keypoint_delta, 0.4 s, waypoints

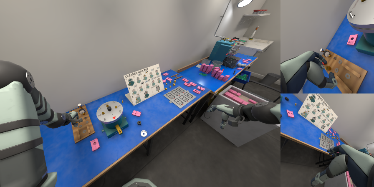R 395 427 275, 1 100 -1, -8 1 100, 81, tips 13 -10 103, 18 89 104, 3 90 105, -11 90 102. L -413 555 332, -1 100 1, 36 2 -93, 20, tips 14 -17 91, 14 -62 91, 5 -37 63, -9 -34 56. Base. Camera 1503, 0 67 74, 100 0 0

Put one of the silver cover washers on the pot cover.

R500500500 L490640496500502506494499504t500501500i500500500m500499500r500500500 B500500500
